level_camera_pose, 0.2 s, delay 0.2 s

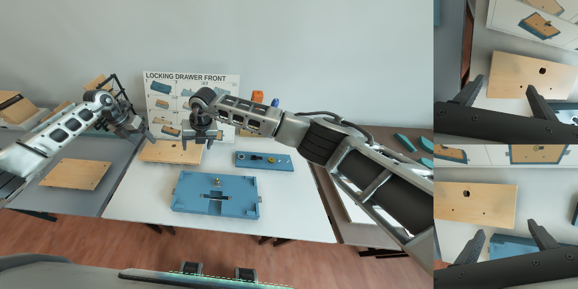R -75 420 352, -19 98 9, 97 17 19, 80. L -302 445 401, 25 97 7, 96 -24 -12, 80. Base. Camera 533, 0 76 65, 100 0 0
R481605338481598509597517519080 L425611350525597507596476488080 B500500500

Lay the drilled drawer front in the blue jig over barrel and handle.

R478611345477597512597524493080 L424611350525597507596476488080
